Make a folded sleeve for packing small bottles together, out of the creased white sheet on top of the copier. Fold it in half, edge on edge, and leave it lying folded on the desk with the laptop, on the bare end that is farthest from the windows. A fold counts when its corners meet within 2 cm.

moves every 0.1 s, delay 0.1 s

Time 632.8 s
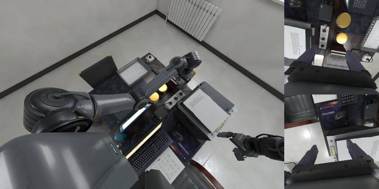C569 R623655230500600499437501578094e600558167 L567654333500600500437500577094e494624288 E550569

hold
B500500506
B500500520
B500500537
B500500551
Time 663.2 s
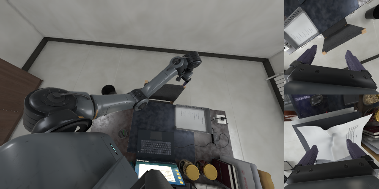C569 R629665078500600500515500599094e564565097 L567654333500600500437500577094e494624288 E550569

R515518498
R508519498
R504520499
R501521500
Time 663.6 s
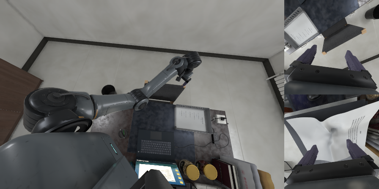C569 R634674078500600500515500599094e572570103 L567654333500600500437500577094e494624288 E550569

R500521501
R501518502
R501515504
R501509509
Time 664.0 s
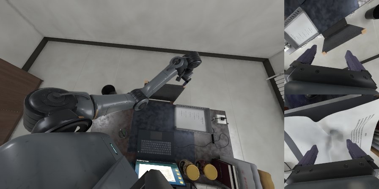C569 R634682079500600500515500599094e574573106 L567654333500600500437500577094e494624288 E550569

R501503513
R503500515
R503499515
R502500515
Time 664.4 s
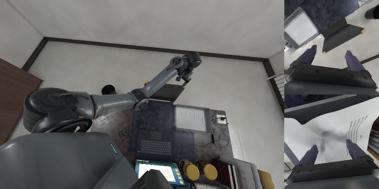C569 R635683085500600500515500599094e574572106 L567654333500600500437500577094e494623288 E550569

R502500515
R502500515
R502500515
R502500515
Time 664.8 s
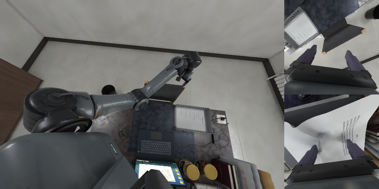C569 R636683091500600500515500599094e574572106 L567654333500600500437500577094e494623288 E550569

R502499514
R501492510
R500484504
R500478500
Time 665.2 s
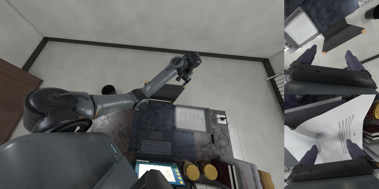C569 R637679096500600500515500599094e573570104 L567654333500600500437500577094e494624288 E550569

R500476499
R500477501
R501479505499500501500
R501482517494500502500
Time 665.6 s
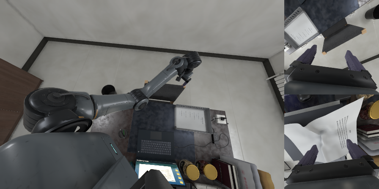C569 R637669096500600499515501599094e570567102 L567654333500600500437500577094e494623288 E550569

R502484529488500502500
R503486538485500502500
R503488540485500502500
R502492531488500502500
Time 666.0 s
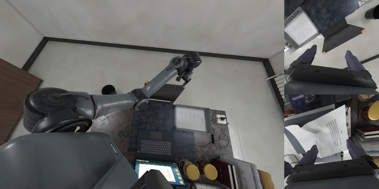C569 R638662111497598479515521597094e575569106 L567654333500600500437500577094e494624288 E550569

R501496520493500502500
R500498515495500501500e512498513 Le500500499
R500499515495500501500e512492515 Le500500499
R502496516495500501500e514488517 Le500500499
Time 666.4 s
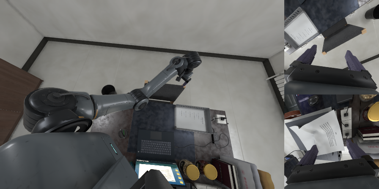C569 R638661119495595470514530594094e580569112 L567654333500600500437500577094e494623288 E550569

R502494516494500501500e515487519 Le500500499
R501493524491500501500e521483532 Le500500501
R501492534487500502500e528479549
R502492528490500501500e522482543
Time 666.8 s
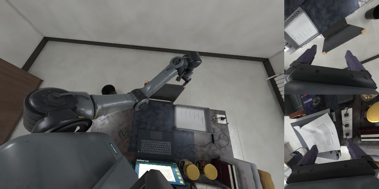C569 R640658129494590457513544589094e590561127 L567654333500600500437500577094e494623288 E550569

Re508493519
R499500499
R500501499500500501500
hold
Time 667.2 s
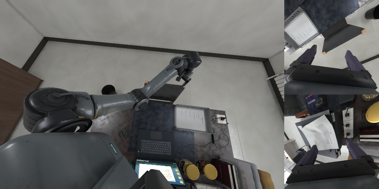C569 R640657132493588453513547587094e592559131 L567654333500600500437500577094e494624288 E550569

R500500500500500500500
hold
hold
B504502503
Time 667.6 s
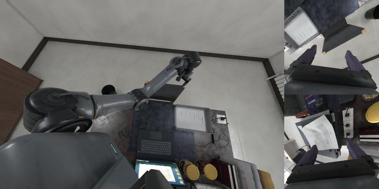C569 R640657132493588453513547587094e592559131 L567654333500600500437500577094e494624288 E550569

B512507509
B521514516
B530520523
B538524529
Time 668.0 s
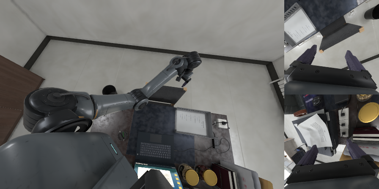C570 R640657132493588453513547587094e592559131 L567654333500600500437500577094e494623288 E550569

B545528534
B550532538
B553535541
B554536542
